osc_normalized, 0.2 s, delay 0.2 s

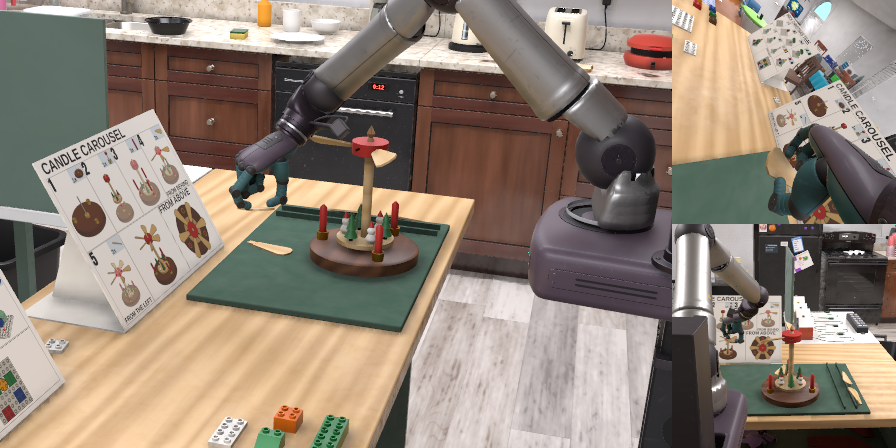R 634 18 158, 10 2 -99, 58 81 8, 18, tips 17 23 107, 17 68 108, 7 45 63, -10 43 56, -22 42 51. Base. Camera -16 1450 689, 31 -89 -33, -94 -35 4

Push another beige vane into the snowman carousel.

[-0.073, -0.114, 0.118, -0.027, 0.146, -0.300, 0.94, 0.000, 0.000, 0.000, 0.000, 0.000, 0.000, 0.000, 0.000, 0.000, 0.000, 0.000, 0.000, 0.000, 0.000, 0.000, 0.000, 0.000, 0.000]
